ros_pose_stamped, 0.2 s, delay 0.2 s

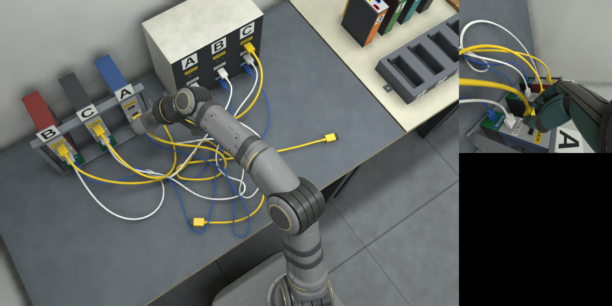R 621 104 157, 59 1 -80, 1 100 2, 8, tips 13 24 104, 14 51 105, 5 38 53. Base. Camera 92 179 1127, 32 -21 -92, -55 -84 0
pose: {position: {x: 0.6206, y: 0.1038, z: 0.1569}, orientation: {x: 0.007, y: 0.950, z: 0.006, w: 0.313}}
gripper: {position: 0.0076}
thumb: {thumb_x: 0.0134, thumb_y: 0.0241, thumb_z: 0.1043}
index: {index_x: 0.0142, index_y: 0.0510, index_z: 0.1053}
middle: {middle_x: 0.0053, middle_y: 0.0377, middle_z: 0.0526}
base: {forward: 0.0000, left: 0.0000, turn_left: 0.000}

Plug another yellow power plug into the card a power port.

pose: {position: {x: 0.6280, y: 0.1048, z: 0.1503}, orientation: {x: 0.004, y: 0.950, z: 0.008, w: 0.313}}
gripper: {position: 0.0000}
thumb: {thumb_x: 0.0181, thumb_y: 0.0531, thumb_z: 0.0913}
index: {index_x: 0.0184, index_y: 0.0240, index_z: 0.0910}
middle: {middle_x: 0.0053, middle_y: 0.0377, middle_z: 0.0525}
base: {forward: 0.0000, left: 0.0001, turn_left: 0.000}
